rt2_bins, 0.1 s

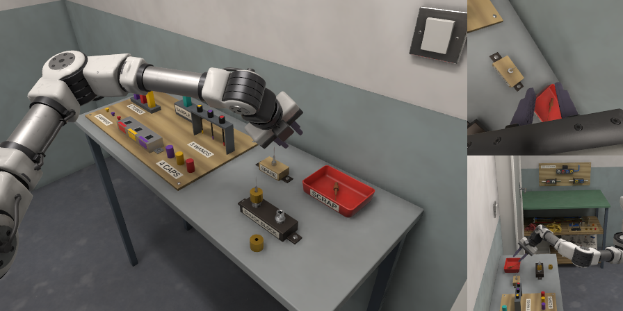R 852 -87 140, 67 6 -74, 71 -33 62, 34. Base. Camera 314 -517 566, 53 63 -57, 74 -67 -5

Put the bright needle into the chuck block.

0 125 135 129 149 126 98 177 128 128 128
